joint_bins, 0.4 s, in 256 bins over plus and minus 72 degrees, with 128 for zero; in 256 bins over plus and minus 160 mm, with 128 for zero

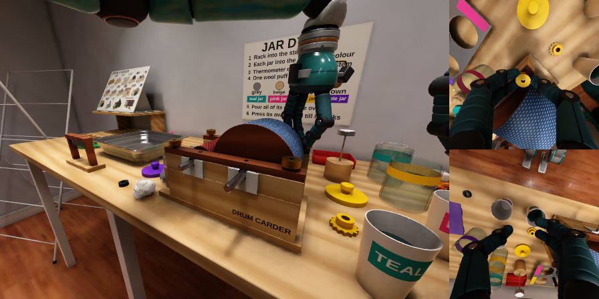R joints 95 53 -64 110 101 -95 -28, 399 -92 1050, 0 4 -100, -29 95 4, 36, tips 0 -27 145, 12 26 146, -12 26 147. L joints 99 38 -73 75 -88 91 -81, 541 67 1009, 6 1 -100, -75 -66 -5, 17, tips 0 18 145, 12 -16 146, -12 -17 146. Torso joints 482. Base. Head 30 17. Camera 189 46 1083, 83 47 -30, 50 -87 0

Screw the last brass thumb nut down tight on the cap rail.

128 128 128 128 128 128 128 72 128 128 128 128 128 128 128 128 128 129 126 127 125 129 130 172 63 128 133 128 128 122 128 128 124 128 128 128 128 128 128 128
